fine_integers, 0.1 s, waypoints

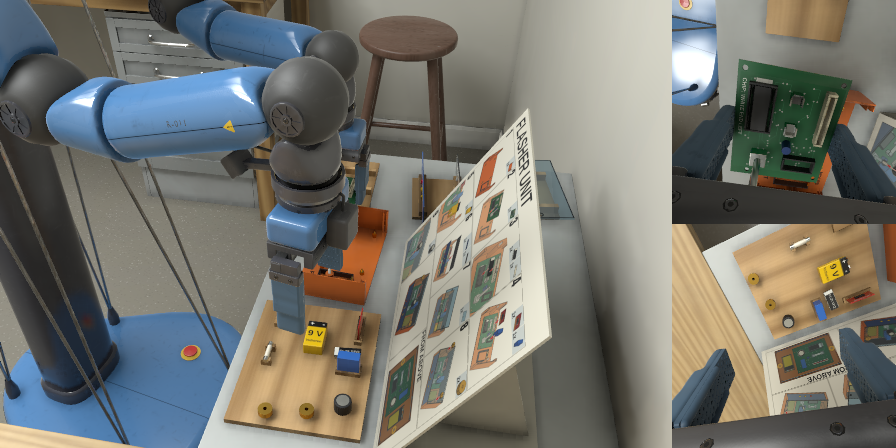R 586 -232 204, 0 0 -100, 0 100 0, 94. L 476 94 91, -1 0 -100, 99 13 -1, 83. Base. Camera 802 -696 695, -29 73 -62, 93 37 0
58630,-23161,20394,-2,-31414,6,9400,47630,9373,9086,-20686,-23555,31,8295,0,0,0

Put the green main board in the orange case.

58638,-23179,20403,-2,-31413,1,9400,51524,5193,6932,-20598,-23680,81,7800,2,-2,0
